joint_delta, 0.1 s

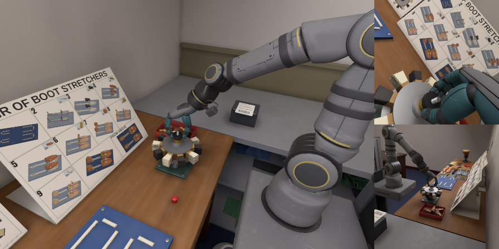R joints 12 -9 -6 132 36 31 -59, 414 -41 128, -2 1 -100, 97 25 -2, 26, tips 13 20 104, 20 58 105, 5 59 105. Torso joints 473. Base. Camera 209 429 486, 30 -80 -53, -92 -38 6

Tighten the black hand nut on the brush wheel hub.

R688447758541267401992485t502517496i499492498m500492497 B500500500
